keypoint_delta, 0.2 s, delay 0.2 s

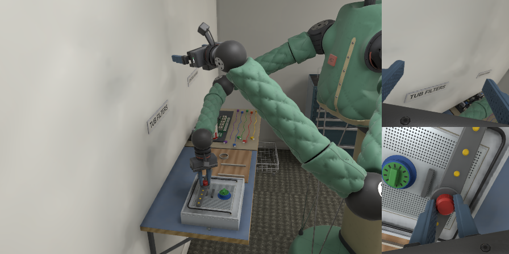R 10 765 1116, 0 100 0, -94 0 -33, 24. L -13 186 1012, -53 7 84, 83 -13 54, 110. Camera 884, -3 41 91, 100 7 0

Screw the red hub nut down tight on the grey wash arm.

R498500499476501476523501525 L500500500499500500500500500
